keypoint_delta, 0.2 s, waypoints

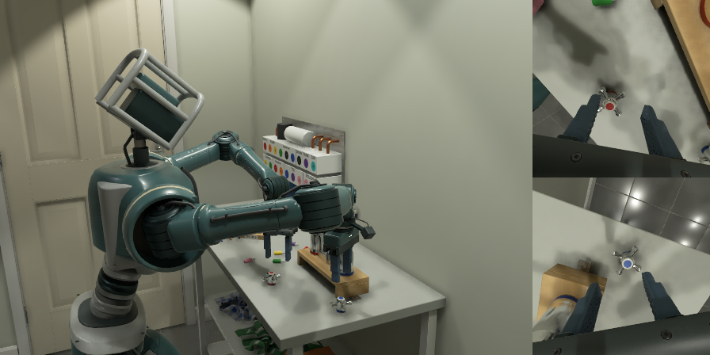R 181 542 1131, 1 100 -1, -59 0 -81, 52. L 19 559 1298, 0 100 0, 92 0 -40, 52. Base. Camera 1444, -1 24 97, 100 3 0

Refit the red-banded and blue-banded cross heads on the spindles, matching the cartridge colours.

R498537489501500499498500501 L481520486500501500500501500 B500500500
